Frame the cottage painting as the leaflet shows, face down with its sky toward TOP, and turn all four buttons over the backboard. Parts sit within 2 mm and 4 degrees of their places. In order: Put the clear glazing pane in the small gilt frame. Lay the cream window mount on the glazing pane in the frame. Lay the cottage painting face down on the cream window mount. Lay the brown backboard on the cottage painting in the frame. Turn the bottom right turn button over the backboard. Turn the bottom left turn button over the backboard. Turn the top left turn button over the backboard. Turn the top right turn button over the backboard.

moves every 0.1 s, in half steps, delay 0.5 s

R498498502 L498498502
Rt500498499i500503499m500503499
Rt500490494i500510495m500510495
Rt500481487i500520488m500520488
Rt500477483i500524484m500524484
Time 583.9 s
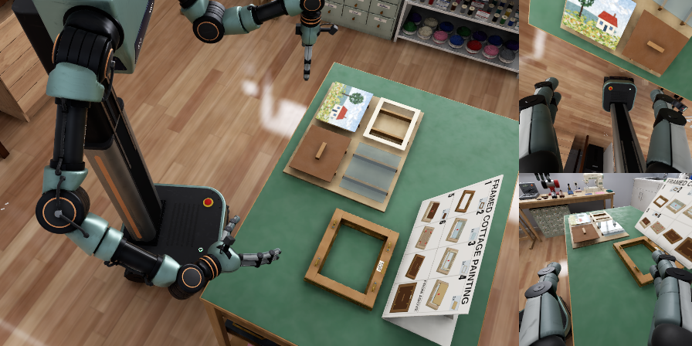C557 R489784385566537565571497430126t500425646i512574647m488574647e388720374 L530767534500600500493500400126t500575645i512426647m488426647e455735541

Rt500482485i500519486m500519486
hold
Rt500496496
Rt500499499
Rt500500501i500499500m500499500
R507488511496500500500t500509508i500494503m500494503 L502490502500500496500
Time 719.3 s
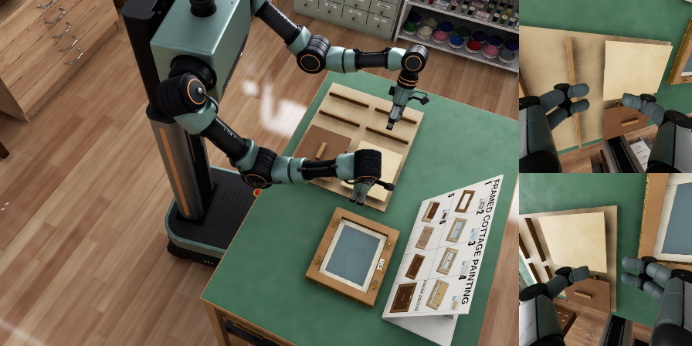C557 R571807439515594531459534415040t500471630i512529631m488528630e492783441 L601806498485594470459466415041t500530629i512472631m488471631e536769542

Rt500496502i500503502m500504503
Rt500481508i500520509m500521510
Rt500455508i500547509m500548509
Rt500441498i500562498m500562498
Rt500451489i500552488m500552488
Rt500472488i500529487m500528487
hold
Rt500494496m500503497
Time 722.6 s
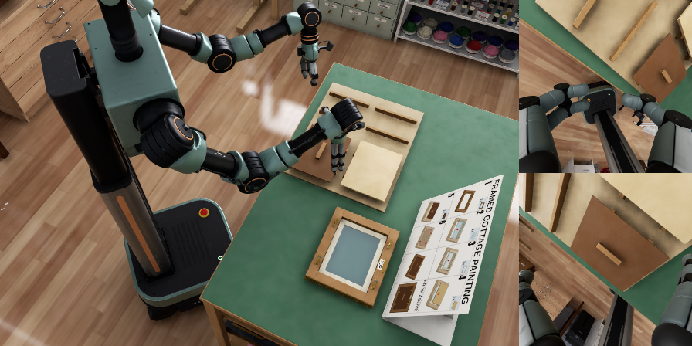C557 R549806482493594534519535408126t500398626i512602629m488602629e485784437 L536806548507594467518467408041t500530629i512471631m488471631e459769544

hold
hold
hold
R508500496500494494500t500504504i500495503m500495503
R517502495501486485500t500508507i500492505m500492505
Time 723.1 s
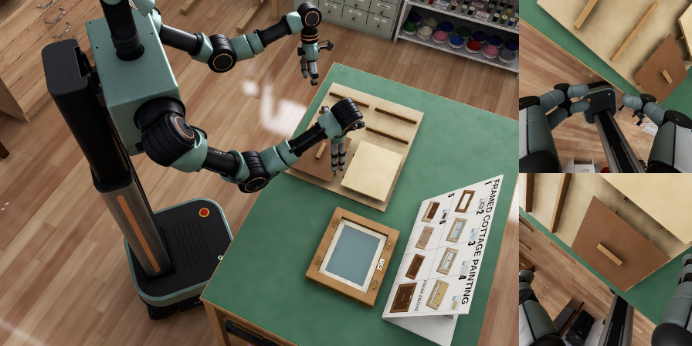C557 R549806483493594534519534408126t500398626i512602629m488602629e485784437 L537806548507594467518466408041t500530629i512471631m488471631e458769544

R528504493501482479500t500503502i500499501m500498501
R532506492502478475500t500504503i500498501m500497502
R535504491501476473500t500505504i500495502m500494503
R538506490499474472500t500504504i500496502m500494503
R538504488499474472500t500504503i500495503m500495503
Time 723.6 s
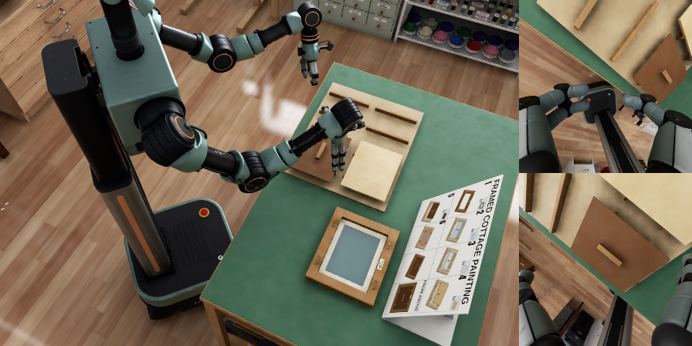C557 R549807483494594534521534408126t500399627i512601630m488601629e485784437 L537806548507594467518466408041t500530629i512471631m488471631e459769544

R539502486499474472500i500498501m500498501
R537502486497476471500t500505503i500495502m500496502
R537502486496476471500t500500501i500499501m500501500
R535500485494476470500t500502502i500497502m500499501
R536498483491476471500t500498499i500501500m500501500
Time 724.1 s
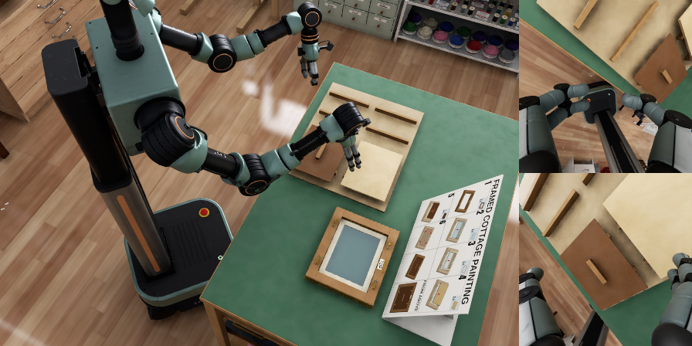C557 R559809480508594534546527415126t500407634i512593634m488592635e485784434 L537806548507594467518466408041t500530629i512471631m488471631e458769544

R536498483491476471500t500499499
R536498483491474471500
R534498482490476473500
R534496482488478474500
R529496483489480477500
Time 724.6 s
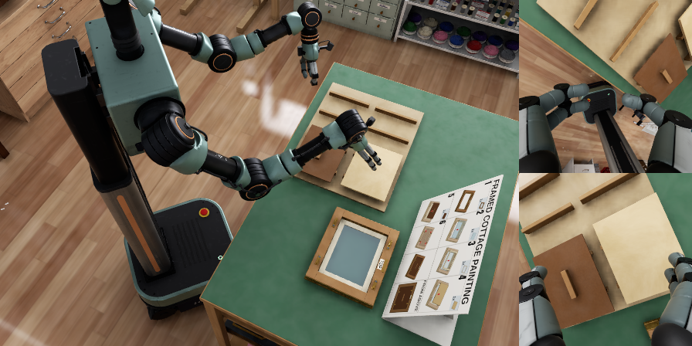C557 R570810477524591534570509429126t500410636i512589636m488590636e486784431 L537806548507594467518466408041t500530629i512471631m488471631e458769544

R524496485490482480500
R517496487493486485500
R513496492494490487500
R506498496
hold
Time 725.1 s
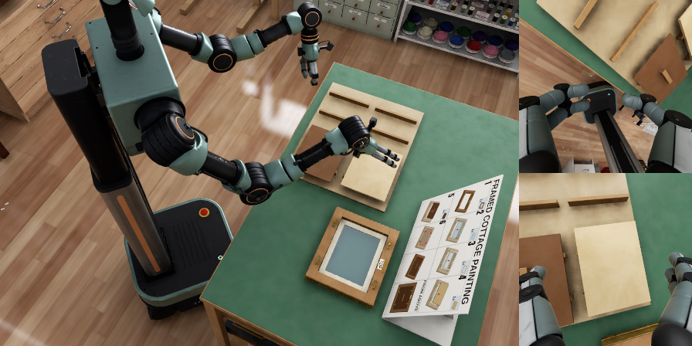C557 R580810472538587533583483447126t500409635i512590636m488590636e487784427 L537806548507594467518466408041t500530629i512471631m488471631e458769544

hold
hold
hold
hold
hold
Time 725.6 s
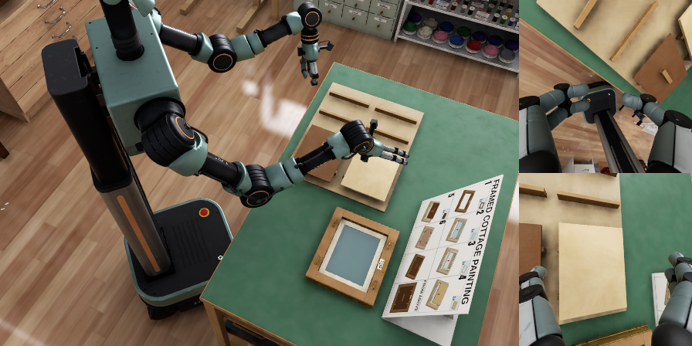C557 R586809469545583532586469458126t500409635i512590636m488590636e487784425 L537806548507594467518466408041t500530629i512471631m488471631e458769544

R498506499498500506500
R498514499498502512500
R498518499496502518500
R498524499494502521500
R500528500493504525500
R500534500492504529500
R498532499492502527500
R496534499493502525500
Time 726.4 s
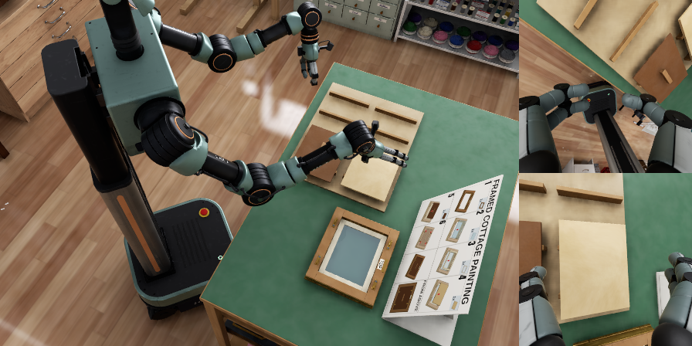C557 R586812469540586530587474458126t500409635i512590636m488590636e488783426 L537806548507594467518466408041t500530629i512471631m488471631e458769544

R496538499496502518500
R498540499497502509500
R498534499498500506500
R498522499499500504500
R496510499
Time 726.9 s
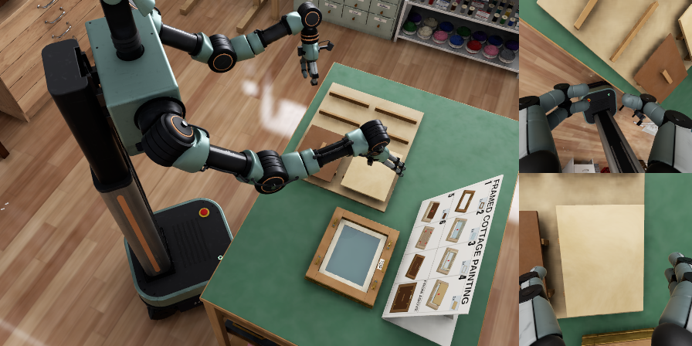C557 R585821469519595524590494457126t500409635i512590636m488590636e497774430 L537806548507594467518467408041t500530629i512471631m488471631e458769544

hold
hold
Rt500505504i500495504m500495504
hold
Rt500506504i500494504m500494504
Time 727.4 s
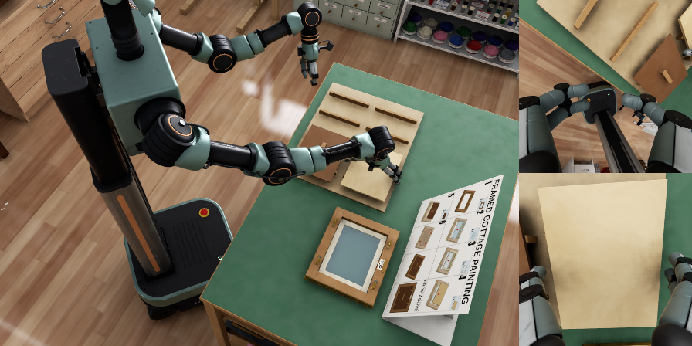C557 R585830468510597522590500456126t500409635i512590636m488590636e502768433 L537806548507594467518466408041t500530629i512471631m488471631e458769544

Rt500507504i500494504m500493504
Rt500506504i500494504m500494504
Rt500501500i500495503m500499500
Rt500501501i500498501m500498501
Rt500505502i500497501m500496502
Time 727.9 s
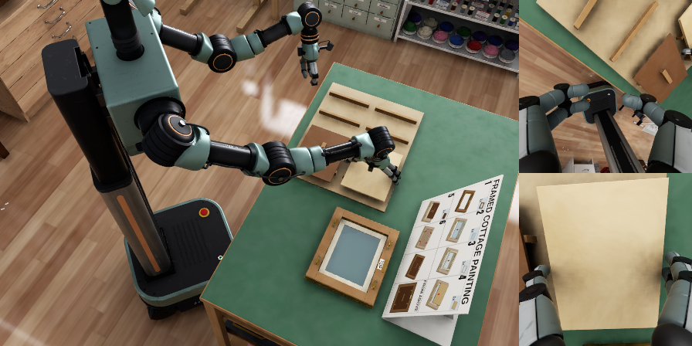C557 R585830468511597522590500456126t500413638i512586639m488586639e502768433 L537806548507594467518466408041t500530629i512471631m488471631e458769544

Rt500509504i500494502m500493503
hold
Rt500509504i500493503m500492503
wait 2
R498484499501500496500
R496468499502500494500
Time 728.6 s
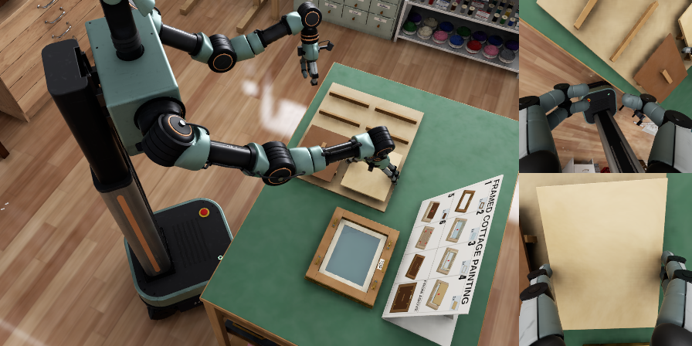C557 R585830468511597522590500456126t500417641i512582642m488582641e502768433 L537806548507594467518466408041t500530629i512471631m488471631e458769544

R495448496503500491500
R492440487505500487500
R487446459504500482500
R477458432501500479500
R472470413502500477500
R470476404502500475500
R470480400501500475500
R469482402501500479500
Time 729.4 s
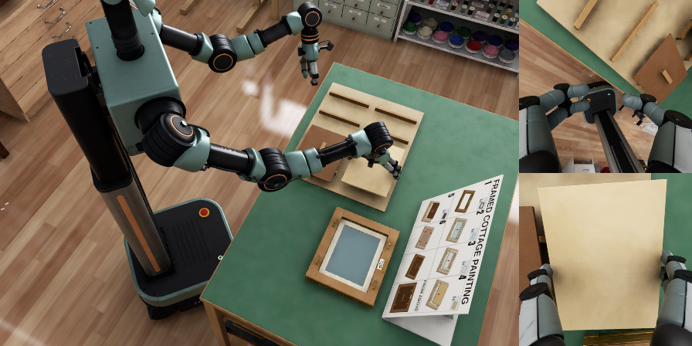C557 R585821467517595524590495456126t500417641i512581642m488582641e498773430 L537806548507594467518466408041t500530629i512471631m488471631e458769544

R468488399500498487500
R469494402499498497500
R472504405497500509500
R474514401495500520500
R475516404494500523500
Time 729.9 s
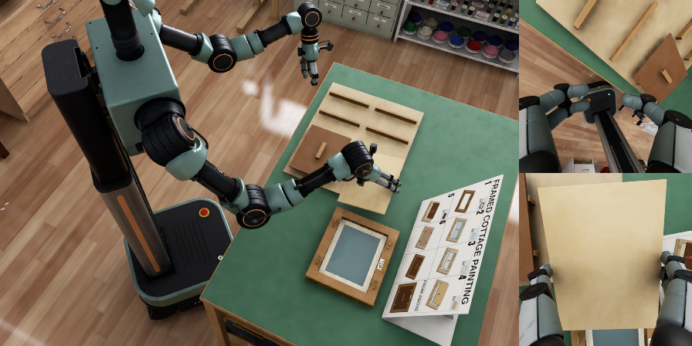C557 R578813445538589525586476456126t500417641i512581642m488582641e484786406 L537806548506594467518466408041t500530629i512471631m488471631e458769544

R475516404493500525500
R474518412496498524500
R478520424496500522500
R486530450498500518500
R494538476498500516500
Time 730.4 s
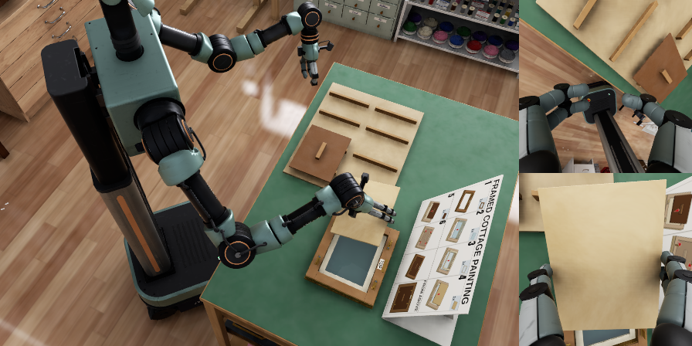C557 R570814419536590523587476457126t500417641i512581642m488582641e476778376 L537806548507594467518466408041t500530629i512471631m488471631e459769544

R496536494500500513500
R497524501499500508500
R497512501501500504500
hold
hold
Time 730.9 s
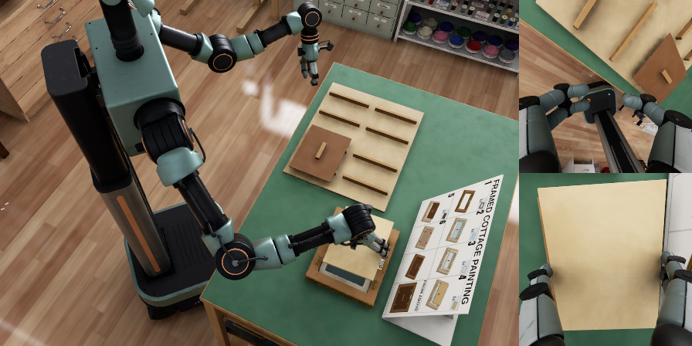C557 R565820397517596521590493458126t500417641i512581642m488582641e477770367 L537806548507594467518467408041t500530629i512471631m488471631e459769544

hold
hold
hold
hold
hold
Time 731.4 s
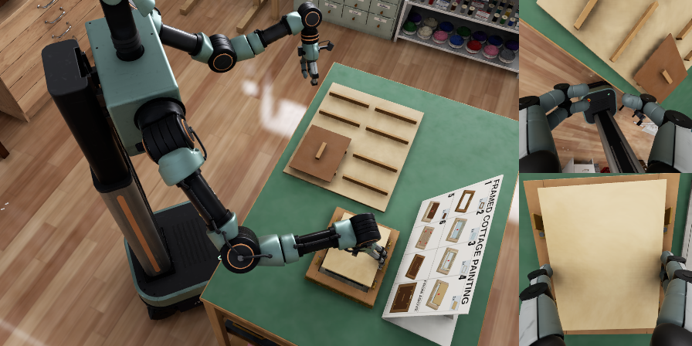C557 R564827396509597521591501458126t500417641i512581642m488582641e480773372 L537806548507594467518467408041t500530629i512471631m488471631e459769544

hold
R495494502
Ri500495503m500493504
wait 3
R494498494496500499500
R492500487492502497500
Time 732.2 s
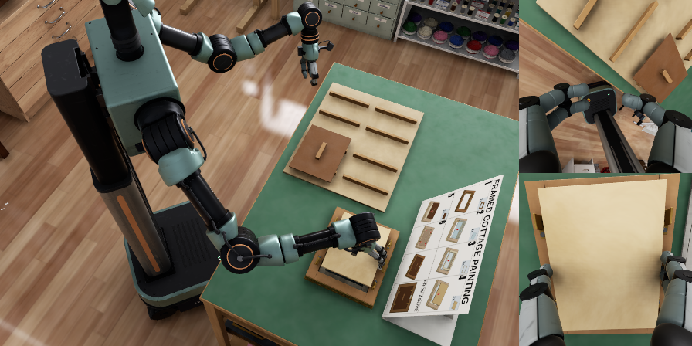C557 R564827397510597521591500458126t500417641i512581642m488582641e479773372 L537806548507594467518467408041t500530629i512471631m488471631e459769544

R490500481491502495500
R489498483492502497500
R493500491491500501500
R496498499490500503500
R494498506493500502500
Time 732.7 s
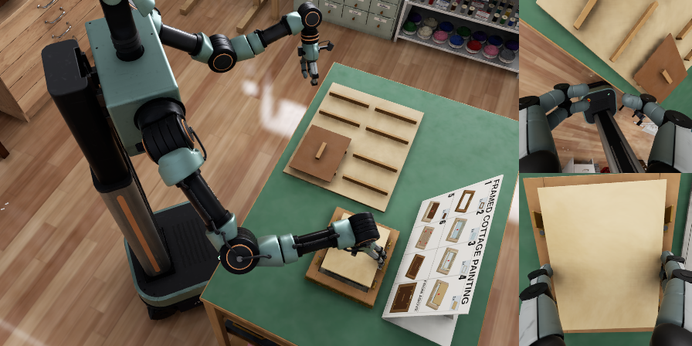C557 R564827396510598519591499458126t500418641i512582642m488583642e479773371 L537806548506594467518467408041t500530629i512471631m488471631e459769544

R491496507496500501500
R492498504496500505500
R497500503495500507500
R502500507495502509500
R505498510495502509500
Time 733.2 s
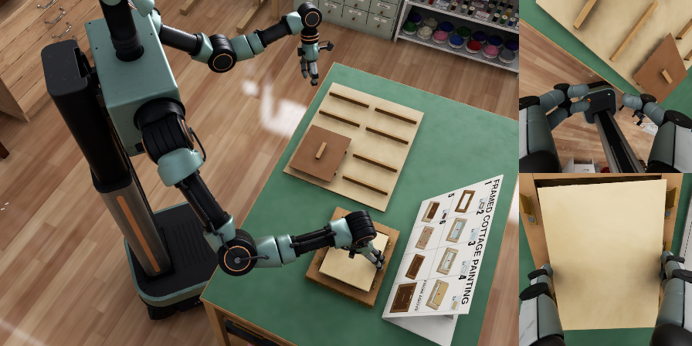C557 R562828393510599512590496457126t500418641i512582642m488583642e478773370 L537806548506594467518467408041t500530629i512471631m488471631e459769544

R504498512
R502496511
hold
R499496504
hold
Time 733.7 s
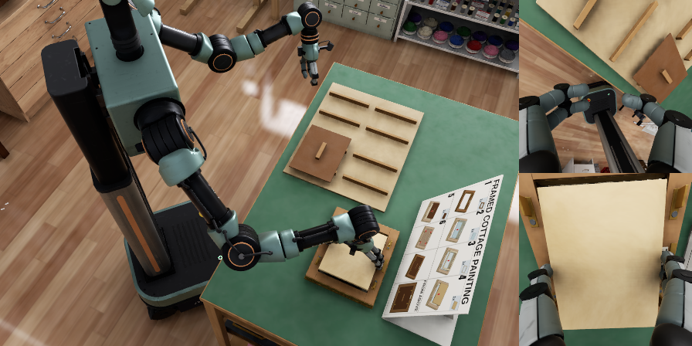C557 R562828394505600508590499456126t500418641i512582642m488583642e480775375 L537806548507594467518467408041t500530629i512471631m488471631e459769544

hold
Rt500506503i500496501m500494503
Rt500502501i500499500m500498501
Rt500499500i500501500m500501500
Rt500498499i500502499m500502499
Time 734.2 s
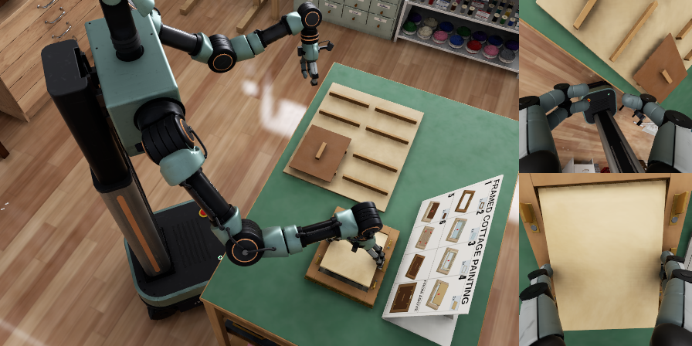C557 R563828395503600507590500456126t500418641i512582642m488583642e482776378 L537806548506594467518467408041t500530629i512471631m488471631e459769544

Rt500497498i500503498m500503498
Rt500493495i500508494m500507495
Rm500505495
hold
Rt500498498i500501498
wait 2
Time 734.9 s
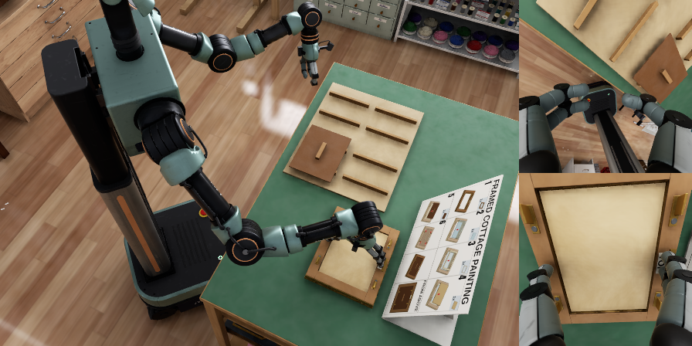C557 R563828396504600507590500456126t500416640i512584641m488585641e482776379 L537806548507594467518467408041t500530629i512471631m488471631e459769544

hold
R497494501
R498480499
R496460499501500498500
R491446495507498492500
R487442493512498485500
R486442491516500480500
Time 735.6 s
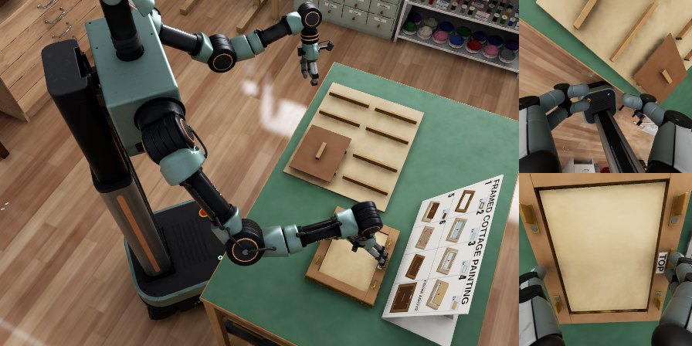C557 R563828396504600507590500456126t500409635i512590636m488590636e482776379 L537806548507594467518467408041t500530629i512471631m488471631e459769544

R486450493516500480500
R487460493514498486500
R491472497510498491500
R496484501
R497494503503500499500
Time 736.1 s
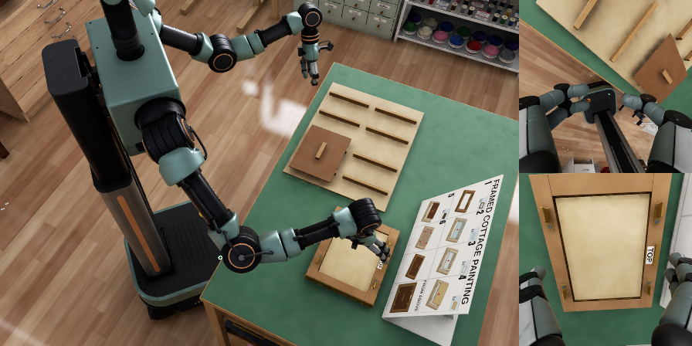C557 R562818395509599511590496457126t500409635i512590636m488590636e479770370 L537807548506594467518466408041t500530629i512471631m488471631e459769544

hold
hold
hold
hold
hold
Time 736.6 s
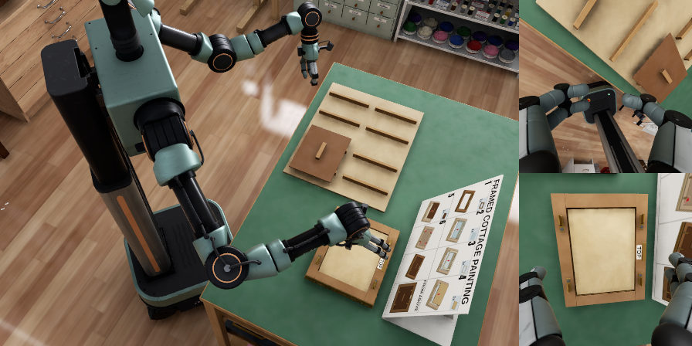C557 R560810394521596520590489457126t500409635i512590636m488590636e473757355 L537806548507594467518466408041t500530629i512471631m488471631e459769544

R496496524503500499500t500507505i500494505m500494505
R496496552503502497500t500510508i500490508m500490508
R496498575505502498500t500510507i500490507m500490507
R496498590506502496500t500512506i500488507m500488507
R495496596506502496500t500513504i500487505m500487505
R493496602508502496500t500509502i500489503m500488503
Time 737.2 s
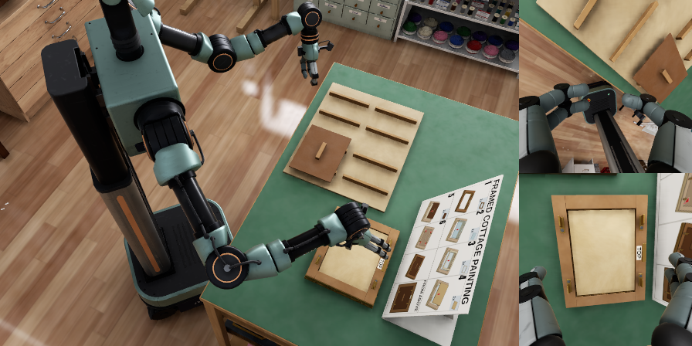C557 R560810394521596521590490457126t500409635i512590636m488590636e473756354 L537806548507594467518467408041t500530629i512471631m488471631e459769544

R495498602508502496500t500504501i500490501m500489501
R495498602508502494500i500488500m500488500
R495498602508502494500t500502500i500488500m500489500
R495498604506502496500t500509500i500488500m500489500
R496496605506502496500t500511500i500488500m500489500
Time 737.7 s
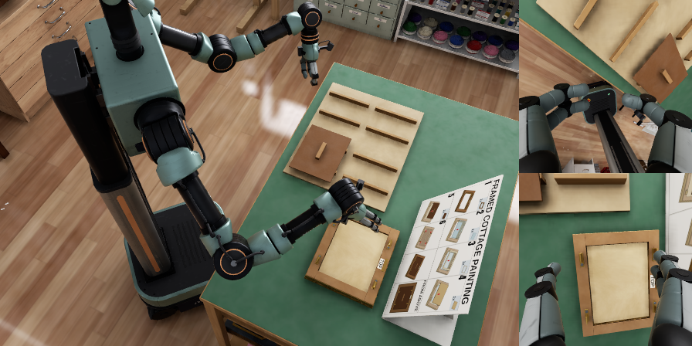C557 R561810417524594525588490454126t500428645i512573646m488572646e475771367 L537806548507594467518467408041t500530629i512471631m488471631e459769544

R496496605508502496500t500510500i500488500m500489500
R495498602508502496500t500509500i500488500m500489500
R495498602508502494500t500508500i500488500m500488500
R494498600508502494500t500509500i500488500m500488500
R494498600508502496500t500510500i500488500m500488500
